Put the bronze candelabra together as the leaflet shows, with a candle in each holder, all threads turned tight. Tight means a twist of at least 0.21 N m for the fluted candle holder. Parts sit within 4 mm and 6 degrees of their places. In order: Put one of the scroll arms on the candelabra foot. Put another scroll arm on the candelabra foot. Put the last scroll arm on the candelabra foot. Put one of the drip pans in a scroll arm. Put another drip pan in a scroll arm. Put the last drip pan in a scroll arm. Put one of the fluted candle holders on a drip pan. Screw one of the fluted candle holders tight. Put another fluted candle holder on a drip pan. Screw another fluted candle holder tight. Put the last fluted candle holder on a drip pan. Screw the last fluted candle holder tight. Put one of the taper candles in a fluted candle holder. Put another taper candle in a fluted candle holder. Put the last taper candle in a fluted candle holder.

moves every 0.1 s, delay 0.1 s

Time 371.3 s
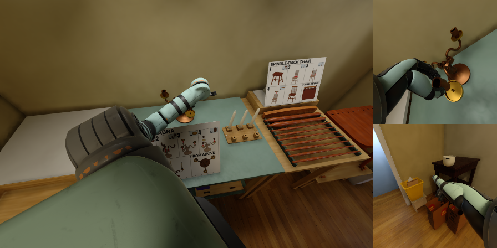C550 R662612130556567549566500425000t554581567i519568588m504570594e549596124 L505635398499600504545503411023t513479604i520444605m506443605e459608330 E554550

hold
hold
L499499499
hold
hold
Lt502486497
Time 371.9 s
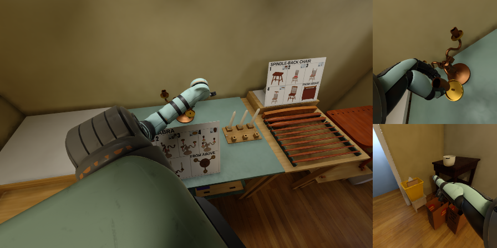C550 R662612130556567549566500425000t554581567i519568588m504570594e549596124 L505635398499600504545503411023t513479604i520444605m506443605e458609330 E554550

hold
hold
L500506501498500502500
L500512501496500503500
L500512501497500502500
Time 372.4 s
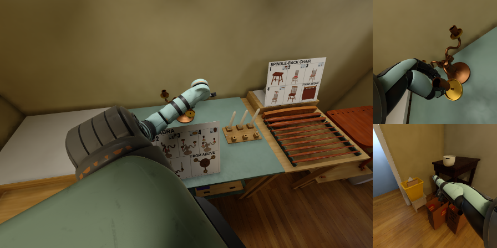C550 R662612130556567549566500425000t554581567i519568588m504570594e549596124 L505638398497600501545502411023t514479604i520444605m506443605e460609330 E554550

L500510501
L499505500500500501500
hold
L499499500
hold
hold
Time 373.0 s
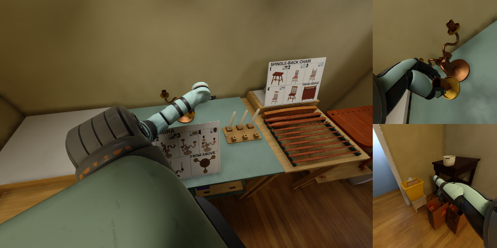C550 R662612130556567549566500425000t554581567i519568588m504570594e549596124 L505642398495600500545502411023t514479604i520444605m506443605e460609330 E554550

L500499500499500499500
L501500500
L501501500
L500501500
L499502500
L499503500
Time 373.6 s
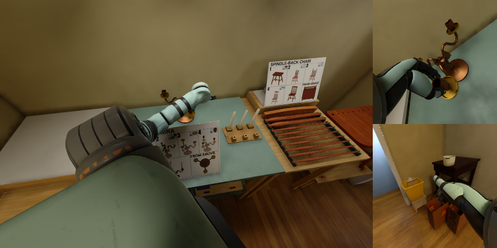C550 R662612130556567549566500425000t554581567i519568588m504570594e549596124 L505643398496600499545501411023t514479604i520444605m506443605e460609330 E554550

L499503500
L499503500
L500502500
hold
hold
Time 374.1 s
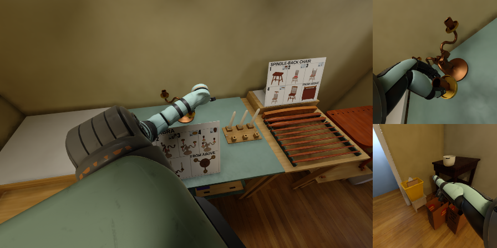C550 R662612130556567549566500425000t554581567i519568588m504570594e549596124 L505644398496600499546501411023t514479604i520444605m506443605e460609330 E554550

L500500500501522498500
L500500500502545497500t501487497i499506499m499506498e442475508
L498500499501552498500t501488497m499505499
L498500499499553500500t501489497
L499501500499554500500
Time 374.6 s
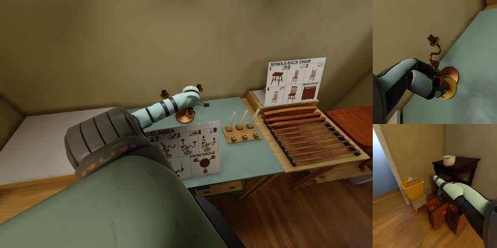C550 R662612130556567549566500425000t554581567i519568588m504570594e549596124 L505645398498600502484502401023t515479604i520444606m505443605e438596334 E554550

L500501500499554500500t500491498
L500500500499552501500
L499500501499550501500i499506499m500504499
L499499502499551501500e514497510
L500499502499552500500t499491498
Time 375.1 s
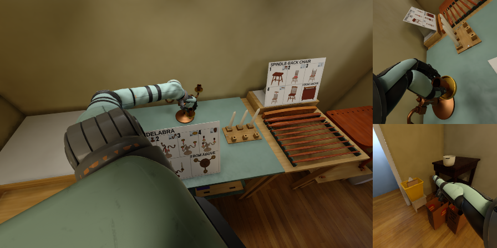C550 R662612130556567549566500425000t554581567i519568588m504570594e549596124 L505645398497600502409498459023t515479604i520444606m505443605e435582342 E554550

L501500501498553500500
L501500501499554500500t498491498
L501500502499554501500
L501500501499551502500
L501499501499533501500
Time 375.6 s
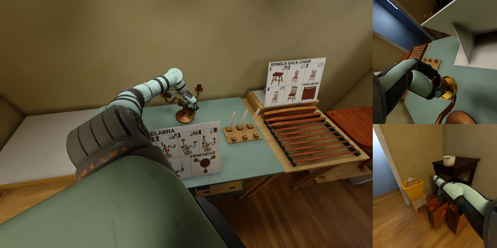C550 R662612130556567549566500425000t554581567i519568588m504570594e549596124 L505645398499600503417498555023t515479604i520443606m505443605e461583350 E554550

hold
L500499500500502501500
L499499500
L499500500t498493499i499505499m500503499
Lt499497500i500502500m500501500
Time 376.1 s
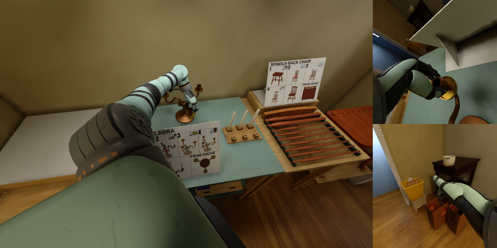C550 R662612130556567549566500425000t554581567i519568588m504570594e549596124 L505645398499600503429497570023t515479604i520444606m505443605e465582351 E554550

Lt501500500i500499500m500499500
Lt501501500i500498500
Lt500502500i500498500m500498500
Lt500502500i500497500m500497500
Lt500504500i500496500m500496500
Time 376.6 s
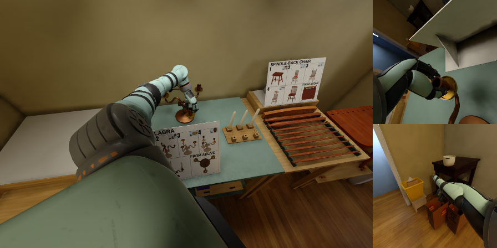C550 R662612130556567549566500425000t554581567i519568588m504570594e549596124 L505645398499600502429497570028t515482605i520442606m505442605e465582351 E554550

hold
Lt499501500i500496500m500498500
Lt498500500i500498499
L500499500500498500500t498499500
L499499501500480499500
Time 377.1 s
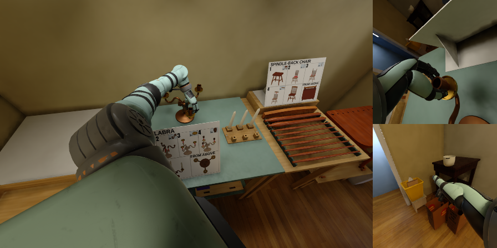C550 R662612130556567549566500425000t554581567i519568588m504570594e549596124 L505645398499600502429497570034t514485605i520437606m505438605e465583351 E554550

L499499501501459499500
L498498499501449499500t499500500
L497498499501446498500i500501500
L498498499501446498500
L500498499501446498500
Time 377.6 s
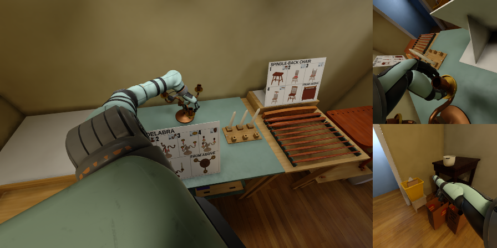C550 R662611130556567549566500425000t554581567i519568588m504570594e549596124 L505646398496600502400496495034t513484605i520437605m505438605e438583343 E554550

L502499498501450497500e477489493
L503499498501453497500e489511488
L502499499501452498500
L500498501502449498500
L500498502502446499500
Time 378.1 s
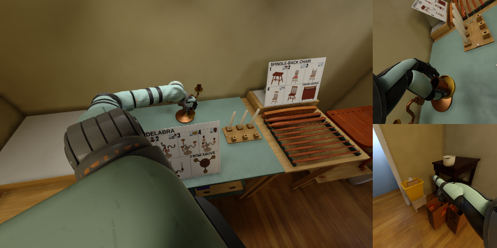C550 R662612130556567549566500425000t554581567i519568588m504570594e549596124 L505645397498600500446499416034t513484605i520438605m505438605e434589337 E554550

L500498502502446499500e536542486
L501498501502446500500
L501499500502446500500
L501499499501460501500
L501499499501482501500
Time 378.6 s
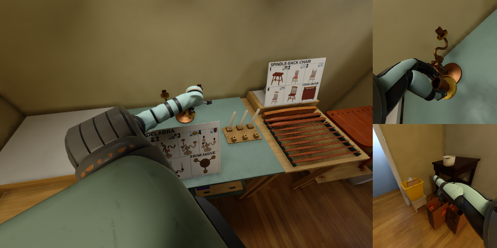C550 R662612130556567549566500425000t554581567i519568588m504570594e549596124 L505645398501600501541501409034t513484605i520438605m505438605e457608330 E554550

hold
L498499500500500501500
hold
hold
hold
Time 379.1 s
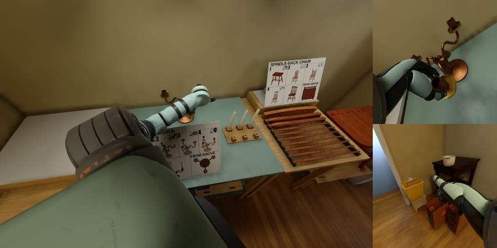C550 R662612130556567549566500425000t554581567i519568588m504570594e549596124 L505645398500600502549502413034t513484605i520438605m505438605e458608330 E554550

Lt500496500i500503500m500503500
Lt500494500i500504500m500505500
L500499500i500504500
Lt500495500i500504500m500505500
Lt500500499i500504500m501500500
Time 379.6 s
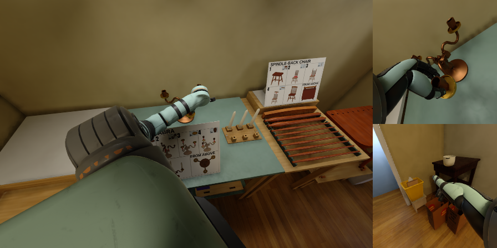C550 R662612130556567549566500425000t554581567i519568588m504570594e549596124 L505645398499600502549502413026t513480605i520441605m505441606e458608330 E554550

Lt500497499i499500500m500501499
Lt500493498i499501499m500503498
Lt501491498i499502499m500505498
L500499500500505500500t501493499m500504499
L499498501500525500500e469485508
L498498502500544501500
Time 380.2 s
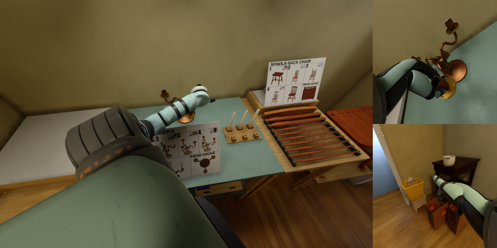C550 R662612130556567549566500425000t554581567i519568588m504570594e548596124 L505645398499600502533502406024t513479604i520442605m505442605e452606331 E554550

L498499501499552501500t499493499
L498499501499554501500t499492498
L499499501499554500500t499491498i500503500
L500500500498554500500m500504499
L500499500499551500500
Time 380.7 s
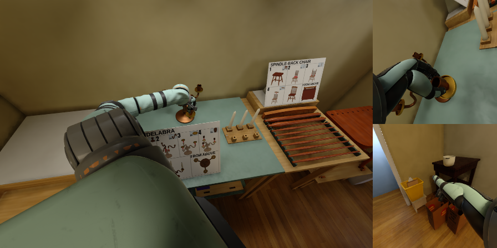C550 R662612130556567549566500425000t554581567i519568588m504570594e549596124 L505646398498600501438500422024t513478604i520442605m505442605e433585339 E554550

L499498502499548500500t499492498
L498498503499548501500
L499498503499551500500
L501499502499554500500
L501499501499555500500
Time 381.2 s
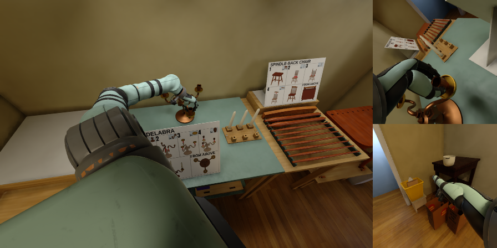C550 R662612130556567549566500425000t554581567i519568588m504570594e549596125 L505645399498600503400498506024t514478604i520442605m505442605e442583345 E554550

L501499501499555501500
L501500501499553501500
L501499500499535501500t497493499i500505499
L501498500500514501500
hold
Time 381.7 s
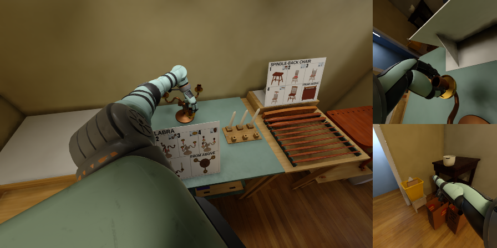C550 R662612130556567549566500425000t554581567i519568588m504570594e548596124 L504645398500600503430498571024t514478605i521442605m505442605e465582351 E554550

hold
Lt498493498i499503499m500504499
L500499500t499497499i500501499m500502499
Lt501500500i500499500m500499500
Lt501501500i500499500
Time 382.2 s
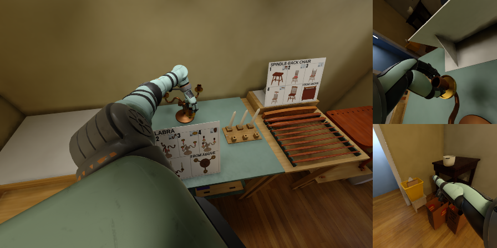C550 R662612130556567549566500425000t554581567i519568588m504570594e549596124 L505645398499600503430497571025t513479605i521441605m505441605e466582352 E554550

Lt500502500i500498500m500498500
Lt500503500i500497500m500498500
Lt500504500i500496500m500496500
Lt500504500i500497500m500498500
Lt499503500i499499500
hold
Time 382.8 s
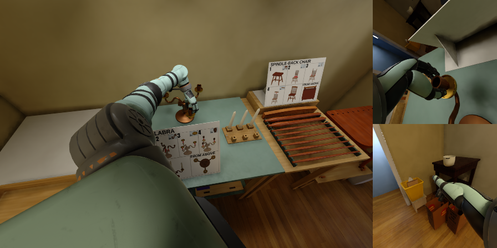C550 R662612130556567549566500425000t554581567i519568588m504570594e549596124 L505645398499600503430497571034t513484605i521437605m505437605e466582351 E554550

L500499500500499500500
L499499500500481500500
L499498499500459500500
L498498498501448499500
L498498499501446498500e443495483
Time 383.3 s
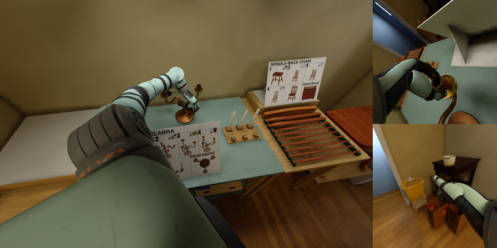C550 R662612129556567549566500425000t554581567i519568588m504570594e549596124 L505646398496600503404496528035t513484605i520437605m505437605e448584347 E554550

L498498499501447497500
L499499499501448497500
L501499499501451498500
L503499498501456498500e488501492
L504499498501456497500e495533481
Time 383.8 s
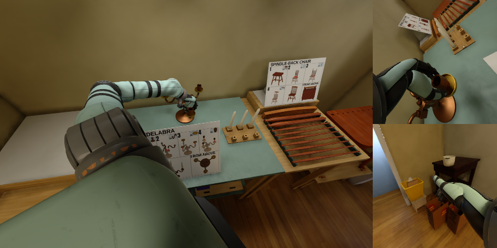C550 R662612130556567549566500425000t554581567i519568588m504570594e549596124 L505646398497600501421498439035t513484605i520437605m505437605e432577343 E554550

L501499500501451498500e505545479
L498498501502446499500
L499497502502444499500
L501498501502445499500
L501499501502445500500
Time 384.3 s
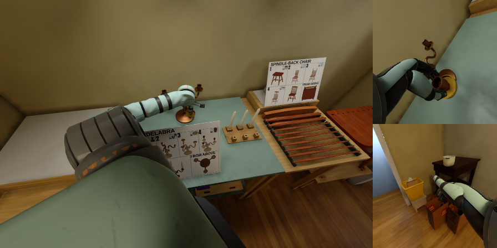C550 R662611130556567549566500425000t554581567i519568588m504570594e549596124 L505645398501600501509501400035t513484605i520437605m505437605e444599334 E554550

L501499500501450501500
L501499499501470501500
L501499499
hold
hold
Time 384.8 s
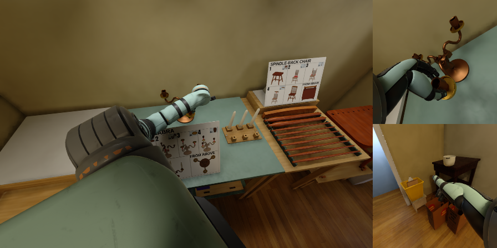C550 R662612130556567549566500425000t554581567i519568588m504570594e548596124 L505645398500600502553502415035t513484605i520437605m505437605e458608331 E554550

hold
Lt500498500m500501500
Lt500494500i500505500m500505500
Lt500494500
Lt500494500i500505500m500505500
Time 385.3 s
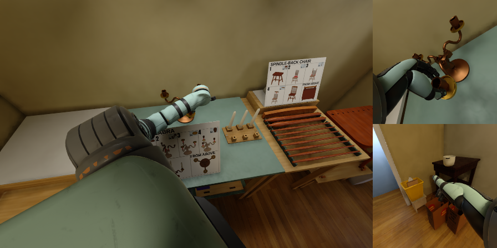C550 R662612130556567549566500425000t554581567i519568588m504570594e549596124 L505645398499600502553502415028t513481605i520440605m505441605e459608331 E554550

Lt500500499i500505500m500505500
Li500505500m500501500
Lt500495499i500501500m500502499
Lt501490498i499501499m500503498
Lt501487498i499502499m500504498
L499499500499514500500t501489498i499503499
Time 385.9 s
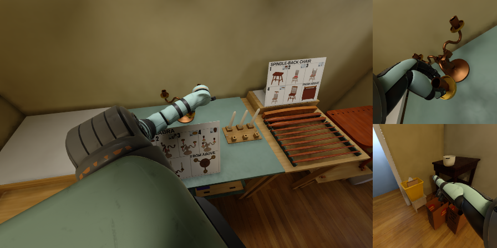C550 R662612130556567549566500425000t554581567i519568588m504570594e549596124 L505645398499600502553502415024t513479604i520443605m505442605e459608331 E554550

L499499501499536501500t500490498i500504499
L498499501500550501500
L497499500499555501500
L498499500499556501500e458456513
L499500500498556500500
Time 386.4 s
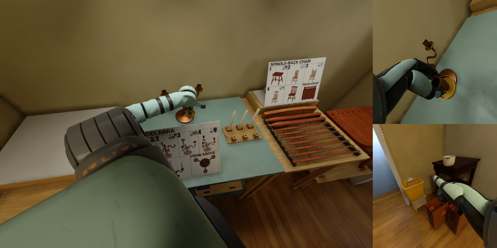C550 R662611130556567549566500425000t554581567i519568588m504570594e549596124 L505645398498600502468501405024t514479604i520443605m505442605e436591337 E554550

L500499501498553500500
L500499501499549500500
L499499503500546500500
L498498503500547500500
L499498502499549500500
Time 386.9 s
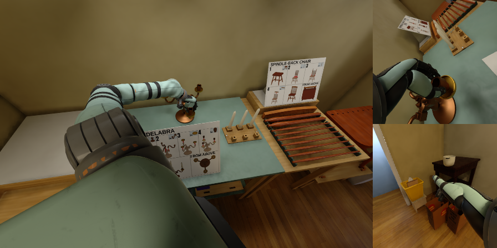C550 R662612130556567549566500425000t554581567i519568588m504570594e549596124 L504645398497600503405498470024t514479604i521442605m505442605e434579344 E554550

L501499502499552500500t497491498
L501499501499555500500
L501499501499555501500
L502499501499551502500
L502498500500532501500
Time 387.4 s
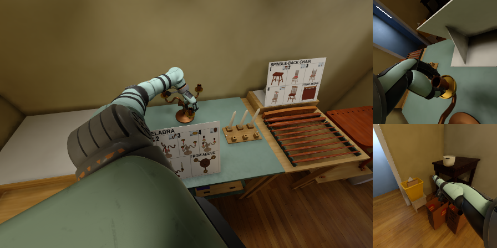C550 R662612130556567549566500425000t554581567i519568588m504570594e549596124 L505645398499600503423498564023t513478604i521442605m505442605e462582351 E554550

L501498500500512501500
hold
hold
hold
Lt499495499i499504499m501503500
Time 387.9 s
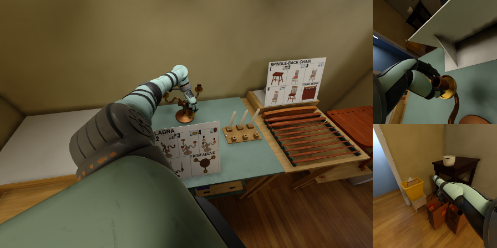C550 R662612130556567549566500425000t554581567i519568588m504570594e549596124 L505645398499600503430497572023t513478604i521442605m505442605e466581352 E554550

Lt499497500i499502500m500502500
Lt500499500i500501500m500501500
Lt500501500i500499500m500499500
Li500498500m500498500
Lt500502500i500497500m500497500
Lt500503500i500497500m500497500
Li500497500
Lt500503500i500499500
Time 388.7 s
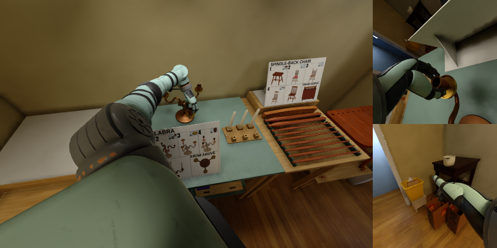C550 R662612130556567549566500425000t554581567i519568588m504570594e549596124 L505645398499600503430497572033t513483605i521437605m505438606e466581352 E554550

hold
Lm500499500
L500498500500488500500
L500498500500468499500
L499498499501454498500i499500500
L498498499501450498500
L498498499501449498500e452490486
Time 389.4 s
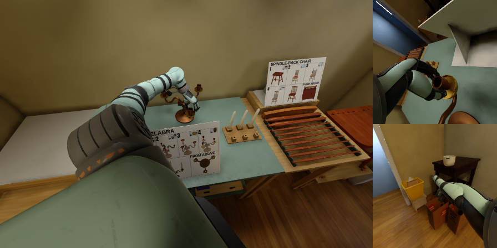C550 R662612129556567549566500425000t554581567i519568588m504570594e549596124 L505645398497600503404496528034t513484605i520438605m505437606e445583346 E554550

L499499499501449498500
L500499499501451498500
L501499498500455497500e483486497
L502499498500457497500e490508491
L502500499501454498500
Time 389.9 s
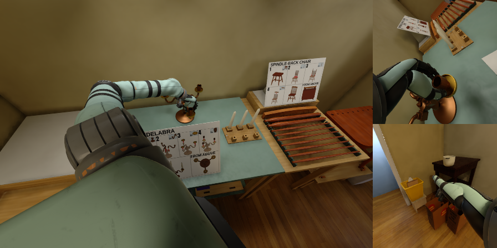C550 R662612130556567549566500425000t554581567i519568588m504570594e549596124 L505645398497600501419498441034t513484605i520438605m505437606e432577342 E554550

L500499501502451499500
L500498501502449499500
L500498501502448499500
L501498501502449499500
L501499501501449500500
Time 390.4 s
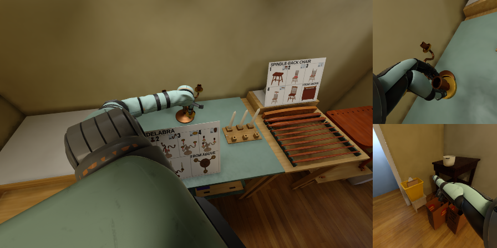C550 R662612130556567549566500425000t554581567i519568588m504570594e549596124 L505645398500600501501501400034t513484605i520438605m505437606e443596337 E554550

L501500500500449500500
L501500499500454501500
L501499498500473502500
hold
hold
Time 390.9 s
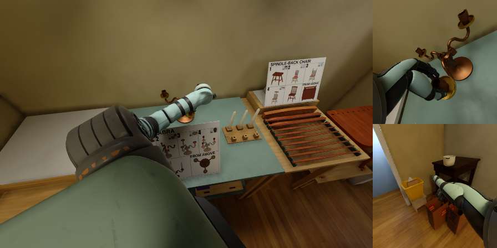C550 R662612130556567549566500425000t554581567i519568588m504570594e548596124 L505645398500600502567501426034t513484605i520438605m505437606e462607333 E554550

L498500500
L499500500500500500500
Lt500496500i500504500m500504500
L500499500t500494500i500505500m500506500
Lt500494500i500506500
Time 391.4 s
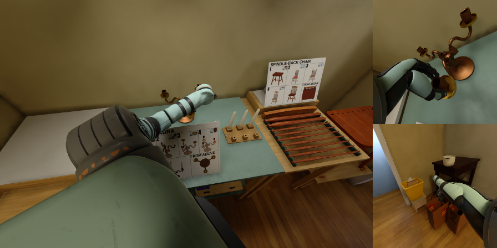C550 R662612130556567549566500425000t554581567i519568588m504570594e549596124 L505645398500600502567502426031t513483605i520439606m505439606e463607333 E554550

Lt500494500i500506500m500506500
Lt500498499i500501499m500502499
Lt500494498i500502499m500503498
Lt501490498i500504499m500504498
hold
L499498500500505500500t501491498m500505499
L499498501500523500500i499504499
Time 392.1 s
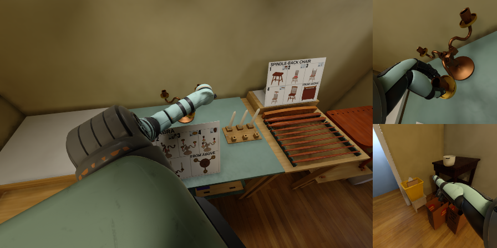C550 R662612130556567549566500425000t554581567i519568588m504570594e549596124 L505645398499600502566502425024t513479605i520443606m505442605e462607333 E554550

L499499501500541501500
L498499500500549501500t500491498e446468512
L498499500499551500500
L499499500498552500500
L500498501499552501500
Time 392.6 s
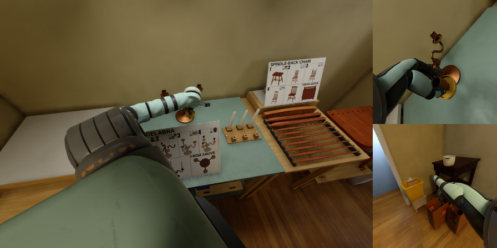C550 R662612130556567549566500425000t554581567i519568588m504570594e549596124 L505645398499600502492502400024t514479605i520443605m505443605e437590338 E554550

L500499500499551501500
L500499500499550500500
L500498500499546500500t498491498
L499497502499542500500
L499498503499543500500
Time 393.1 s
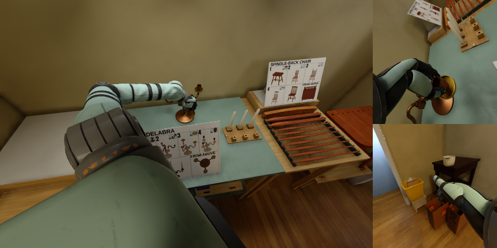C550 R662612130556567549566500425000t554581567i519568588m504570594e549596124 L505645398497600502415498447023t513479605i520443605m505443605e433574344 E554550

L500498501499548500500
L501498501499551500500
L501499501499551500500
L501499501499551501500
L501498501500551501500
